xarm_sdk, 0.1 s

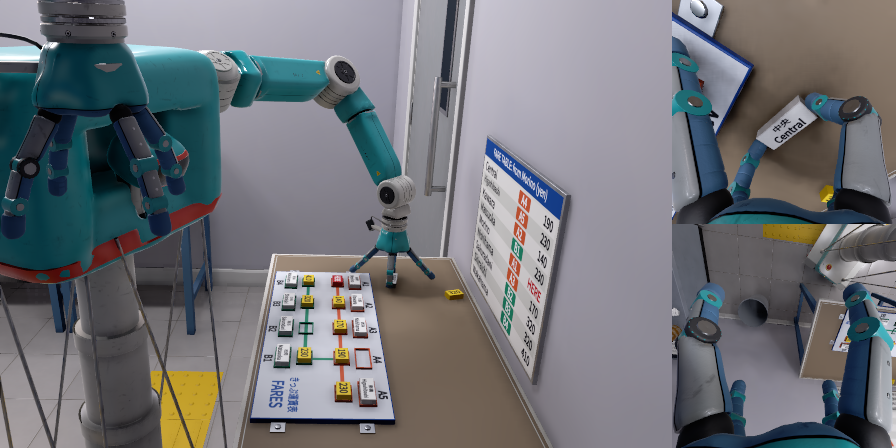R 366 -329 1281, 0 -1 -100, 23 97 -1, 126, tips 0 -73 123, 72 0 123, 0 72 123, -72 0 123. L 356 540 836, 1 0 -100, -24 97 0, 57, tips 0 35 123, 94 0 110, 0 -35 123, -96 0 109. Base. Camera 717 -666 1435, -36 86 -35, 92 40 3
right.set_servo_cartesian([366.3, -329.3, 1281.1, -179.6, 0.1, 166.8])
right.set_gripper_position(850)
right.move_thumb(0.0, -72.6, 123.2)
right.move_index(72.4, 0.0, 123.3)
right.move_middle(0.0, 72.4, 123.3)
right.move_ring(-72.4, 0.0, 123.3)
left.set_servo_cartesian([355.5, 540.2, 836.0, 179.9, 0.5, -166.4])
left.set_gripper_position(382)
left.move_thumb(0.0, 34.9, 123.3)
left.move_index(94.1, 0.0, 110.5)
left.move_middle(0.0, -35.2, 123.1)
left.move_ring(-96.0, 0.0, 108.8)
base.move(0.0, 0.0, 0.0)

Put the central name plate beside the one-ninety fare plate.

right.move_index(72.3, 0.0, 123.3)
right.move_ring(-72.3, 0.0, 123.3)
left.set_servo_cartesian([355.6, 540.3, 836.3, 179.9, 0.5, -166.4])
left.set_gripper_position(269)
left.move_thumb(0.0, 31.0, 122.6)
left.move_index(94.2, 0.0, 109.4)
left.move_middle(0.0, -30.5, 122.4)
left.move_ring(-93.5, 0.0, 110.8)
